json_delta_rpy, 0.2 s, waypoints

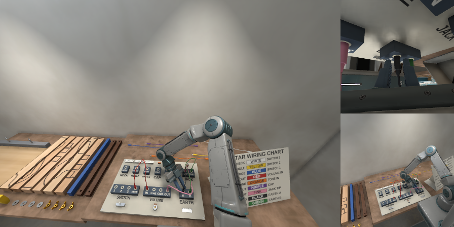R 344 105 60, -53 -52 -67, 70 -71 -1, 21. Base. Camera 13 155 769, 85 5 -53, 6 -100 0

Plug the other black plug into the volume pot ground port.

{"arm": {"position": {"x": 2.0, "y": 1.2, "z": 2.9}, "rotation": {"roll": 0.2, "pitch": -0.1, "yaw": 0.0}}}
